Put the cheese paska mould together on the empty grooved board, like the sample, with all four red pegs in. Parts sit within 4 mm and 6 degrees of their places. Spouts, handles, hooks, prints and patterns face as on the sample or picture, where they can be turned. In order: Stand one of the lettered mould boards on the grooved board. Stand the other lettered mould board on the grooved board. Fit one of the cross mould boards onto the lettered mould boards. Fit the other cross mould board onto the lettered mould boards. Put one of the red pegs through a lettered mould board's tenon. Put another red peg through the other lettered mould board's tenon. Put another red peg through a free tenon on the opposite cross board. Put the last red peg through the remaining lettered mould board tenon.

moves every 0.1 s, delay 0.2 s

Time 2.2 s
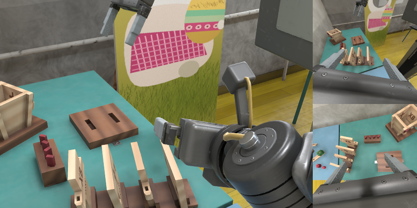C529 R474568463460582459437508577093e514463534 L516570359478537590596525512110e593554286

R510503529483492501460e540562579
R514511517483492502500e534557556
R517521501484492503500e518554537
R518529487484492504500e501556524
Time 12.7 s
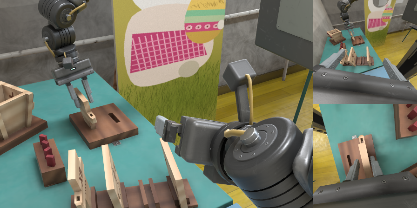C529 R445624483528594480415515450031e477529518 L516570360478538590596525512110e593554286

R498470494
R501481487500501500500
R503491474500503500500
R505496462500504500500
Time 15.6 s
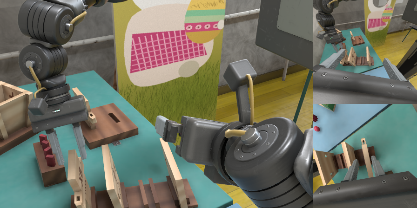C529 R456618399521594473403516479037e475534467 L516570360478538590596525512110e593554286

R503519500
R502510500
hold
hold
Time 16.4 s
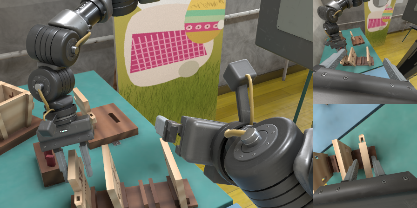C529 R457628399521594472403516479025e476539466 L516570360478538590596525512110e593554286

hold
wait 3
R498488500
R496475500500501500500
R495462501500503500500
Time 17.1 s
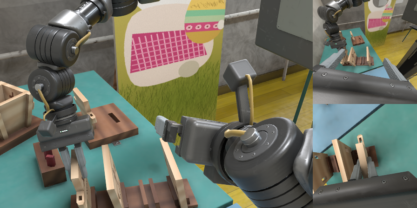C529 R457628399521594472403516479015e476539466 L516570360478538590596525512110e593554286

R496458505500506500500
R498458512500510500500
R500462519500515499500
R502465522500518499500
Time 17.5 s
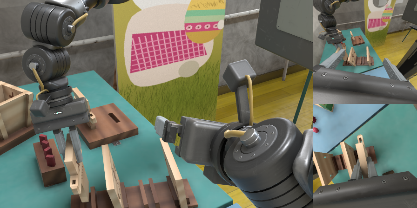C529 R455612401519594471402515486015e474529473 L516570360478538590596525512110e593554286

R502466523500519500500
R503471523500519500500
R503477523500519500500
R503484523500519499500
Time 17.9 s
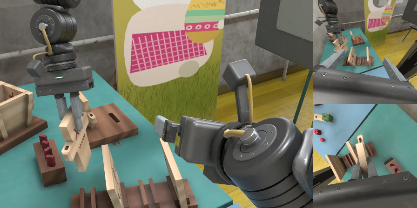C529 R456598410511594467402515511015e473523490 L516570360479538590596525512110e593554286

R502490523500519499500
R502495523500519500500
R503498523500519500500
R503499524500519500500
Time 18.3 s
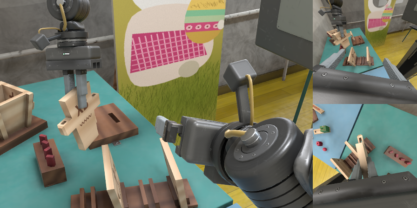C529 R457592419502594465409516538015e474523503 L516570360478538590596525512110e593554286

R503498524500519499500
R503498524500519499500
R502499524500519500500
R502499524500519500500e506494519
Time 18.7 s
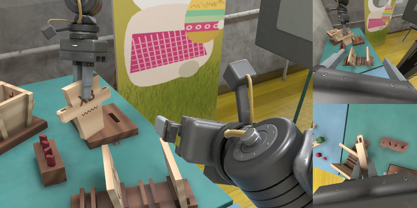C529 R458592428494594466421516559015e475524511 L516570360478538590596525512110e593554286

R503498524500520500500e506487516
R503498524501519500500e506487517
R503498524501519500500e506491516
R503499524500519499500e506492513
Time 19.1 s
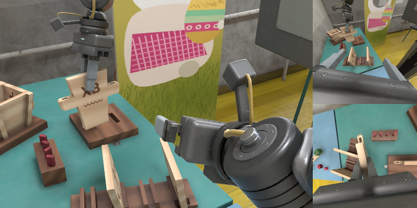C529 R459591439483594469443516581015e478520521 L516570360478538590596525512110e593553286

R503498524500519500500e506490512
R503499525500519500500e507487512
R504499525500519500500e507485510
R503497524500519500500e507481509
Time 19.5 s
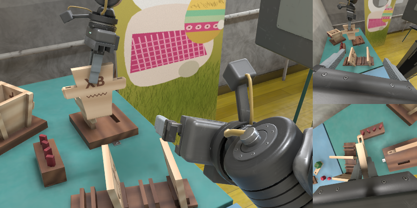C529 R460591448477594474464516592015e480518525 L516570360478538590596525512110e593553286

R504498525501520500500e506482508
R504499525501520499500e506483507
R503498525500519500500e506488506
R503498525500519500500e506489507
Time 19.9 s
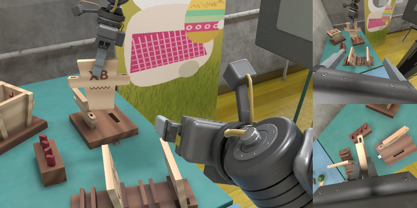C529 R462591460470594483495516599015e484510530 L516570360478538590596525512110e593554286

R504499525500519500500e506487505
R504498525500519500500e506489505
R504498525501519500500
R504500525501519500500e504495505
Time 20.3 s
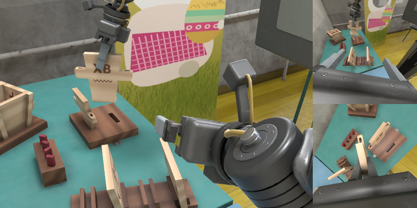C529 R463590470466594492522516596015e486505533 L516570360478538590596525512110e593554286

R504502525500520500500e505490504
R505507525500520500500e503496504
R505512525500519500500e502502504
R505521525501519499500
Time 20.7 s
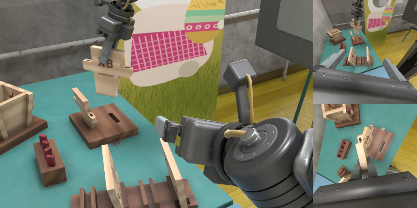C529 R464591481465594502548516586015e488503535 L516570360478538590596525512110e593553286

R504527525500519500500
R505534525500519500500
R505538525500519500500
R505539522500517500500
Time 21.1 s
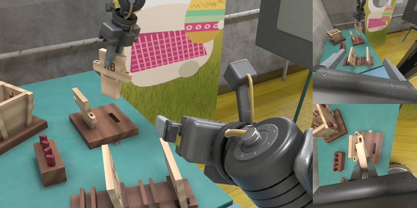C529 R466600491468594511570516569015e487509537 L516570360478538590596525512110e593554286

R504537518500515500500
R502531511500510500500
R499524504
R499513501500501500500
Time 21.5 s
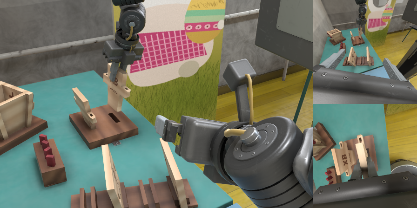C529 R468615499471594518583515553015e486517537 L516570360478538590596525512110e593554286

R500504500
hold
hold
hold
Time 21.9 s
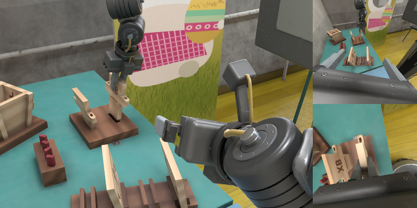C529 R468622500472594519586515549015e485521536 L516570360478538590596525512110e593554286

R499501500
R498504500500499501500
R498507499
R499508499
R499509499
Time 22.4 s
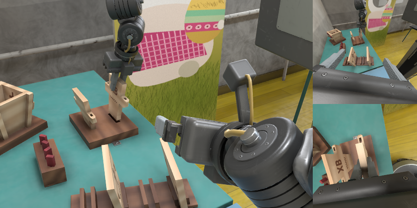C529 R467623500471594519585516550015e485522536 L516570360478538590596525512110e593554286

R499509499e498509499
R499508499e499511501
R499507499e500510502
Re500506502
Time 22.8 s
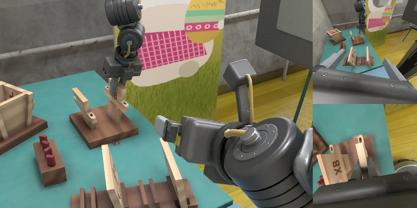C529 R466627500471594519585516550015e484526535 L516570360478538590596525512110e593554286

hold
hold
hold
R500502500500500500517
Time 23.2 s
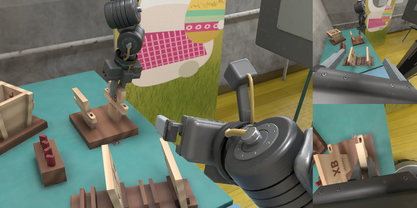C529 R466628500471594519585516550015e485527535 L516570360478538590596525512110e593554286

hold
hold
hold
hold
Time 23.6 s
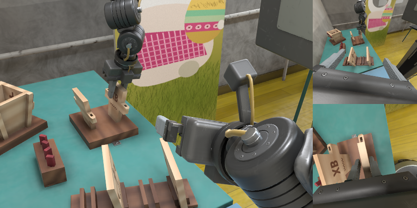C529 R466629500471594519585516550032e484527535 L516570360478538590596525512110e593554286

R500499500
hold
hold
hold
R502489501
